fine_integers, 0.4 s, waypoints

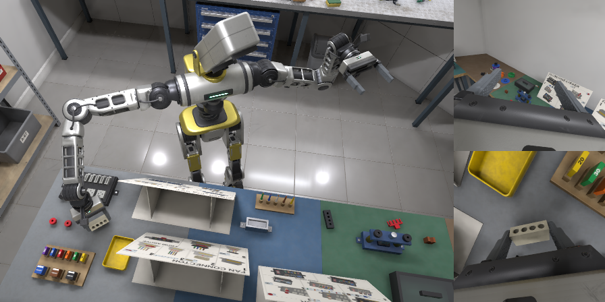R 351 -580 50, 22 7 -97, 28 -96 0, 74. L 363 468 530, 99 14 -8, 13 -99 -4, 110. Base. Camera 895 -248 1229, -51 19 -84, 31 95 3
35070,-57959,5001,-30526,-4410,-3562,7379,36258,46806,53041,-22152,-1040,-20453,11000,0,0,0

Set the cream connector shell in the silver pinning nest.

35588,-58061,5164,-28945,-6579,-6625,6379,36255,46806,53040,-22152,-1040,-20451,11000,-12,0,0
